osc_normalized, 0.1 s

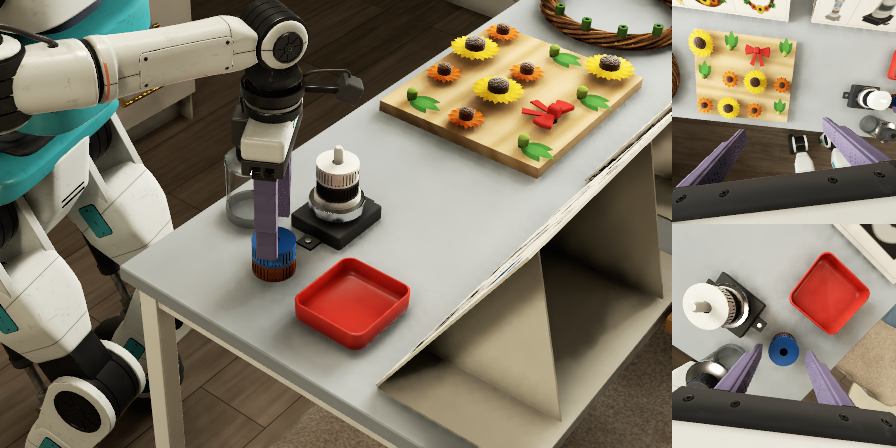R 476 -198 64, 0 0 -100, 27 -96 0, 72. L 522 196 259, 0 0 -100, 0 -100 0, 128. Camera 943 -1141 889, -30 73 -61, 92 40 3

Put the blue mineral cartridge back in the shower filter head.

[-0.001, -0.001, -0.013, 0.000, 0.000, 0.000, -0.13, 0.000, 0.000, 0.000, 0.000, 0.000, 0.000, -1.00]
